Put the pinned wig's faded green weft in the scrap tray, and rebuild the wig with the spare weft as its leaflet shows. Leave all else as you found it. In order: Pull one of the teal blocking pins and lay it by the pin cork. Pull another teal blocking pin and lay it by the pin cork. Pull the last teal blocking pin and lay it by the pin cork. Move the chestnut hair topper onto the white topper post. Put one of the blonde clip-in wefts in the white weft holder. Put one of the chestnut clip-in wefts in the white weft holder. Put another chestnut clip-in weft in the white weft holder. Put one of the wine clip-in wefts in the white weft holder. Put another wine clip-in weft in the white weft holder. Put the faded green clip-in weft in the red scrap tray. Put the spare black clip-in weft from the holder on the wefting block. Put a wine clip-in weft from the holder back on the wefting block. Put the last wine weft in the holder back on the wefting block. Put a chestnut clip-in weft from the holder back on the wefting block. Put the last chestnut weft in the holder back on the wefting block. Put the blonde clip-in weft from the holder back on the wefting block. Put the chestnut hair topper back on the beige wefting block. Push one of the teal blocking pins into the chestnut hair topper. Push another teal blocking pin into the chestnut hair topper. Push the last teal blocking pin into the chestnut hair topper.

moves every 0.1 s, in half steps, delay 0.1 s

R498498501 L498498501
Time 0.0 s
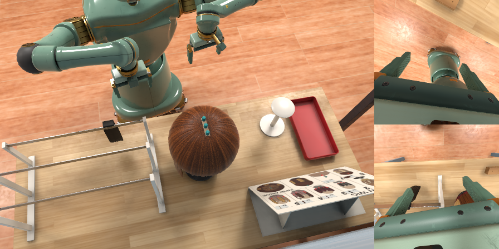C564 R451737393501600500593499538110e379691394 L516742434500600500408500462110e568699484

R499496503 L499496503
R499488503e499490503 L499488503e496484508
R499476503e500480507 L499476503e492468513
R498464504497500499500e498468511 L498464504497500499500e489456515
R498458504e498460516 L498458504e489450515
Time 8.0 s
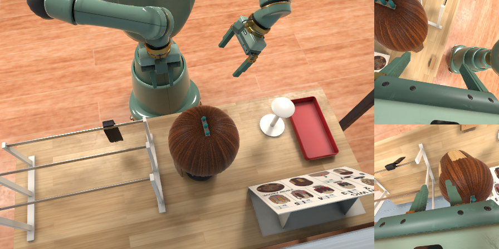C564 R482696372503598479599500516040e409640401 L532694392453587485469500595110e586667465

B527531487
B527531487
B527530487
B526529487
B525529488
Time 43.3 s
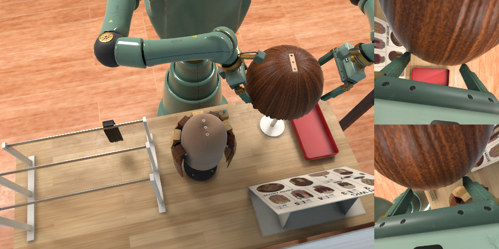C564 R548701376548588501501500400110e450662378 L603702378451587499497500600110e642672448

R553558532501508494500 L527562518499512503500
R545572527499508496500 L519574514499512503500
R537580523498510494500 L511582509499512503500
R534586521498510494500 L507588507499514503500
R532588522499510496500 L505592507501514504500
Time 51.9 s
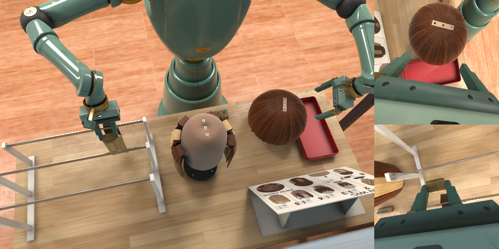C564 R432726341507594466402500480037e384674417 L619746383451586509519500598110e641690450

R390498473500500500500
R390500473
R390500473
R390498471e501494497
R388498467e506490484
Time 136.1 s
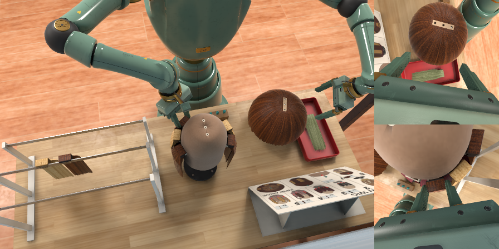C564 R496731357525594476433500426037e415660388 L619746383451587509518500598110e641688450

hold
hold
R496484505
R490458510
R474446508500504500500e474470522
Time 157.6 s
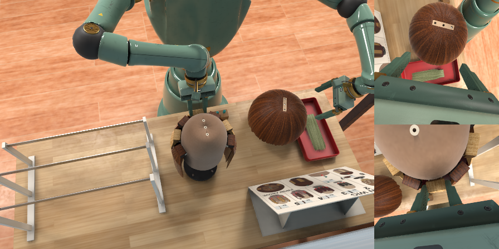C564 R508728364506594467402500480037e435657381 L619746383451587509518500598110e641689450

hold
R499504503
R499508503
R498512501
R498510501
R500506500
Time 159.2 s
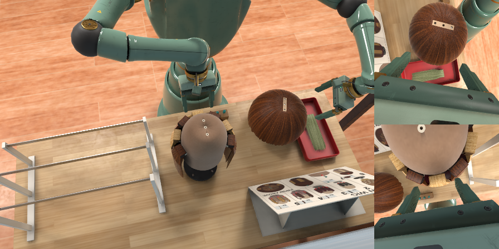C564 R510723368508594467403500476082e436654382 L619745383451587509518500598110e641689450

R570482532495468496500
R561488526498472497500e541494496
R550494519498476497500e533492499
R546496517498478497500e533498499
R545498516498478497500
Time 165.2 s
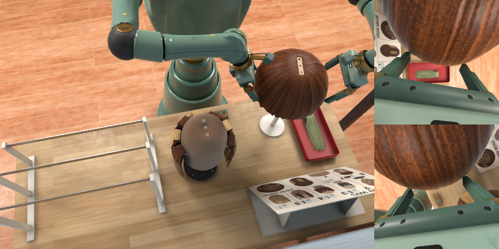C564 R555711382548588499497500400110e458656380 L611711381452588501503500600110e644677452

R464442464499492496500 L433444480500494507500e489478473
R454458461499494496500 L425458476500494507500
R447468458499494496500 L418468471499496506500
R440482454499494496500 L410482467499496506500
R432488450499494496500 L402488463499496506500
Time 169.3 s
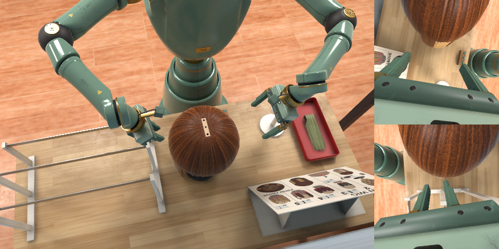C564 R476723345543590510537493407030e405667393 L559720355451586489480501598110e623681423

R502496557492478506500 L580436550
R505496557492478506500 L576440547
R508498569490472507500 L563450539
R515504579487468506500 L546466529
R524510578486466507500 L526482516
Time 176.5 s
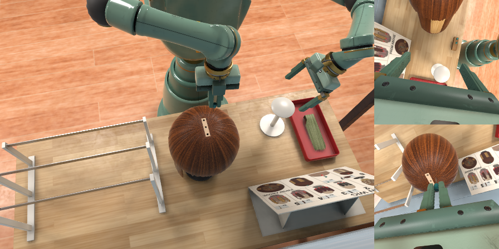C564 R517689349502598480600499506011e450634388 L582703368451587490480500598110e637672439

R484522480
R497512495
R500504500
hold
hold
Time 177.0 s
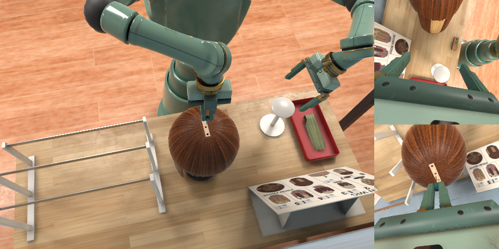C564 R513693342502598479600499506011e448637386 L582703368451587490480500598110e637672439

hold
R504506478
R507514461
R506520467
R503518486
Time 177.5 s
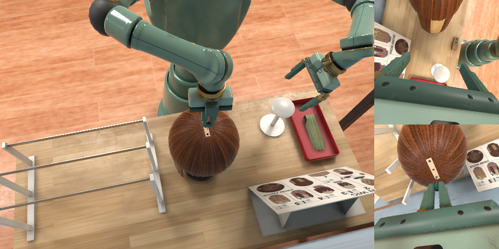C564 R514695337502598480600500506011e451639385 L582703368451587490480500598110e637672439

R500516500
R499516503
R499512503
hold
hold
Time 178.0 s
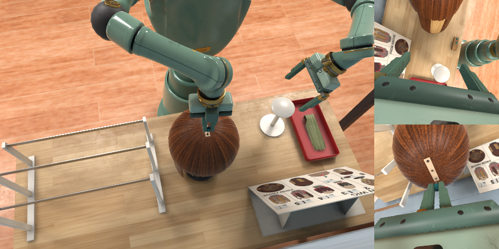C564 R514699336502598479600500506011e451641384 L582703368451587490480500598110e637672439

hold
R498516501
R500532500
R500534500
R500526500
R500526500
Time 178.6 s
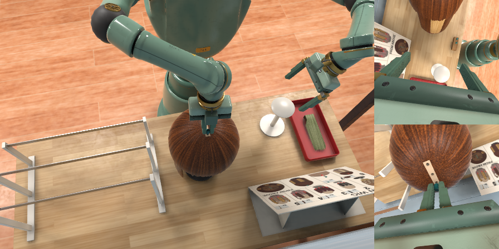C564 R514704336502598479600500506011e451643383 L582703369451587490480500598110e637672439

R500524500
R500518500
hold
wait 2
R500504500
R500498500503500501515
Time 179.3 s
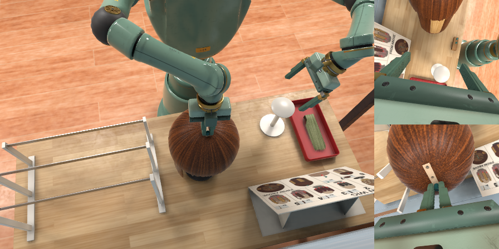C564 R514706336502598478600500506011e451645383 L582703369451587490480500598110e637672439

R500498500501500502510
R499496503500500500500
R499496503
R498492501
R500476500
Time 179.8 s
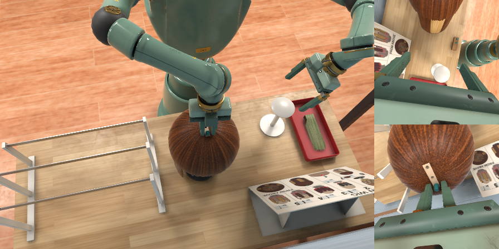C564 R514706336501598479600500506021e451644383 L582703369451587490480500598110e637672439

R502454506
R508446540500498500500
R514450578500494500497
R517464595500492500500
R520478597500492500500
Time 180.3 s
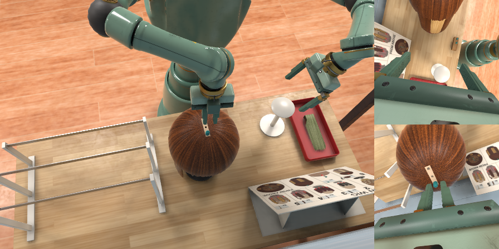C564 R516696344502598479600500508018e449638386 L582703368451587490480500598110e637672439

R524500595501492502500
R528520595503492501500
R528542590503492501500
R526558584502492499500
R522572572502492499500
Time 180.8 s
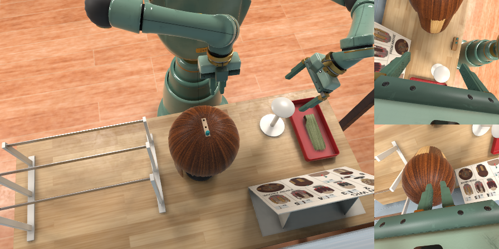C564 R523698368503598479599500515018e450634388 L582703368451587490480500598110e637672439

R521580559500492500500
R515592548500492500500
R513600540502490499500
R510604532502490499500
R509606530500492500500
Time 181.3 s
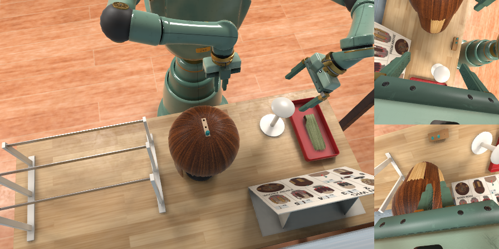C564 R528720382505598479597500523018e457644383 L582703368451587490480500598110e637672439

R509604528500492500500
R509604528502492499500e527572486
R508604529501492497500e530578491
R508600529499492498500
R507586524499494498500
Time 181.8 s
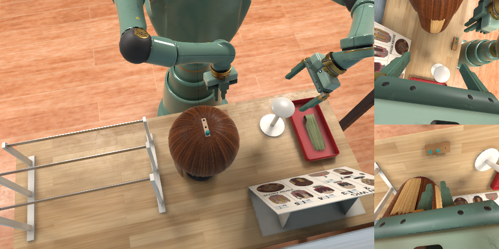C564 R530748389506598480596500530018e466662380 L582703368451587490480500598110e637672439

R506570520500494500500
R506560515
R505560514500496500500
R504572517499494498500
R504584517
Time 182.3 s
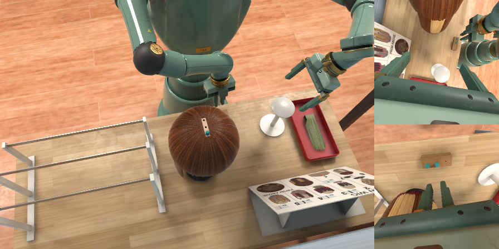C564 R532768394507598480594500534018e473675380 L582703368451587490480500598110e637672439

R503586512
R502576506500498500500
R499554503
R498532501
R498512501
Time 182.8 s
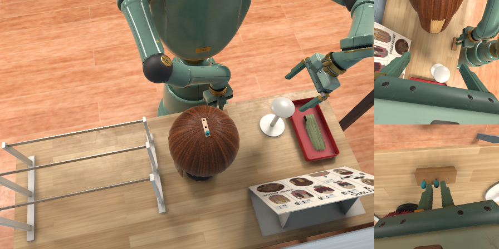C564 R533788396507598480593500537018e477690384 L582703368451587490480500598110e637672439

R498504501
hold
R500500500500500500482
hold
hold
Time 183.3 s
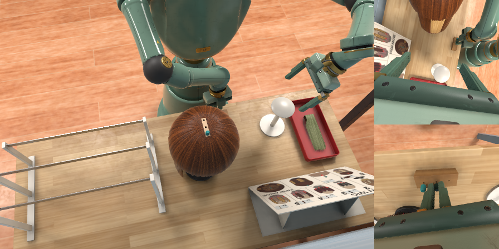C564 R533790396508598480593500537011e477691384 L582703368451587490480500598110e637672439

hold
R500494500
R500468500
R499438498
R496412491500504500500e479440483
R492400481500508500500
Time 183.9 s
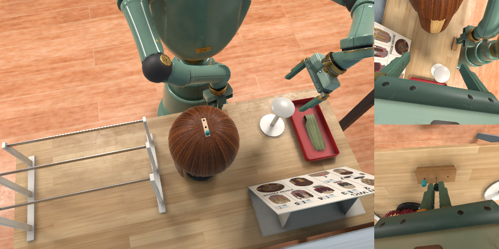C564 R533783396508598480593500537011e476686383 L582703368451587490480500598110e637672439

R491394477500510500500
R492396474500510500500
R492394474501510502500
R490394475501510502500
R491392477500508500500
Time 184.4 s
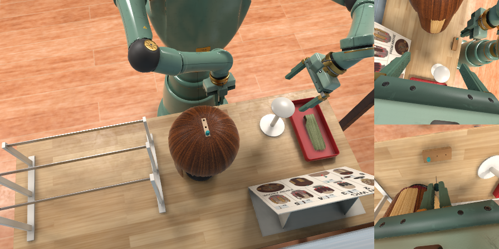C564 R531757391507598480596500530011e468668380 L582703368451587490480500598110e637672439

R491394477500508500500
R492394474501510502500
R492396474501510502500
R492394474500510500500
R489394473500510500500
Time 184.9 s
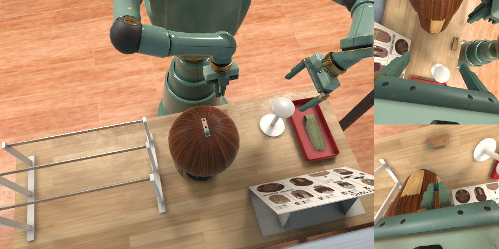C564 R528729384505598480598500522011e460649382 L582703368451587490480500598110e637672439

R489398469501510502500
R486404461499510503500
R483412451498508501500
R479420441500510500500
R475428428500510500500
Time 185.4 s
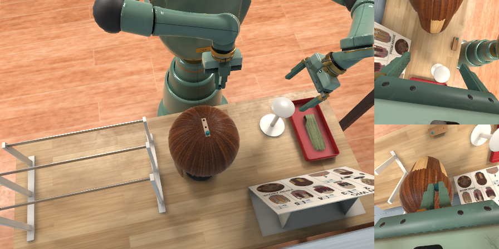C564 R525704375503598479599500514011e452636387 L582703368451587490480500598110e637672439

R470434417500510500500
R469450412498508501500
R469466412498506501500
R470494414
R472514420
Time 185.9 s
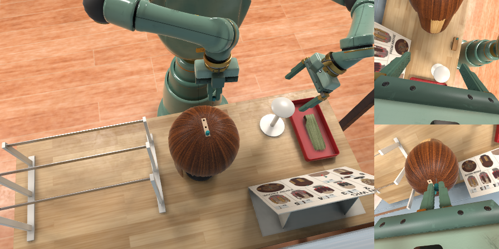C564 R518689354502598480600500507011e448632389 L582703368451587490480500598110e637672439

R479524444
R489522473
R498514494
hold
hold
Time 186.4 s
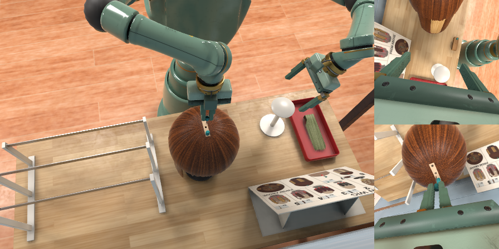C564 R513693342501598479600500506011e448636387 L582703368451587490480500598110e637672439

R498500501
hold
hold
hold
R498508501
R498516501
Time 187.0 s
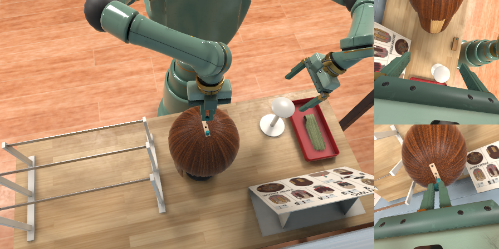C564 R513693342501598479600500506011e448636387 L582703368451587490480500598110e637672439

R498520501
R500516500
R500516500
R499518503
R499512503
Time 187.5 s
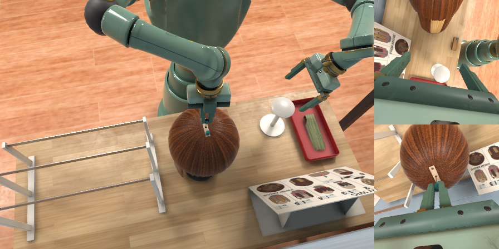C564 R513698342501598479600500506011e448638386 L582703368451587490480500598110e637672439

hold
hold
hold
R500516500
R498532501
R499534503
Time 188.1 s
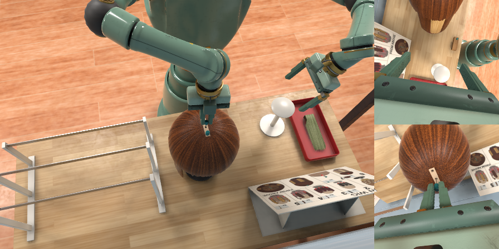C564 R513700342501598479600500506011e448640385 L582703369451587490480500598110e637672439

R501526502
R501526502
R501524502
R500518500
hold
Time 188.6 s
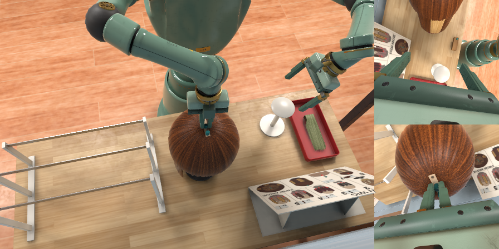C564 R513706342501598478600500506011e448642384 L581703369451587490480500598110e637672439

hold
hold
R501506502
R499498503502500499514
R499498503502500499510
R501496502
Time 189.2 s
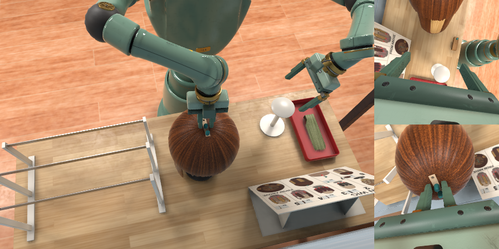C564 R513706342501598478600500506025e447642384 L582703368451587490480500598110e637672439

hold
R500494500
R498476501
R500456507
R505444543500496500500
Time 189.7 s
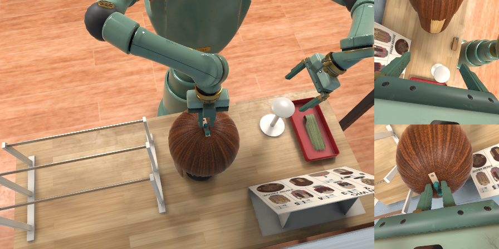C564 R513703342502598479600499506021e447641384 L582703368451587490480500598110e637672439

R512446579500494500497
R515462596501492502500
R517482600501492502500
R520514597501490502500
R523540594502490499500
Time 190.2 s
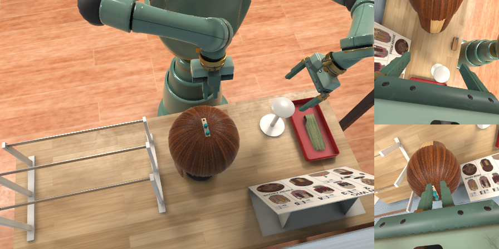C564 R517694363503598478599500512018e445633389 L582703369451587490480500598110e637672439

R523564584502492499500
R520578571502492499500
R515594558503490501500e524548474
R512602545503490501500e527558472
R508612536500490500500
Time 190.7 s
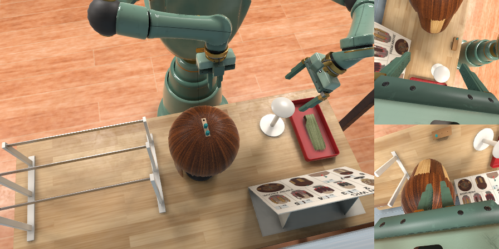C564 R522713381504598480598500520018e450639385 L582703369451587490480500598110e637672439

R506612530499490498500
R505612528500490500500
R504612527502490499500
R504610524501492497500
R502610525499492498500
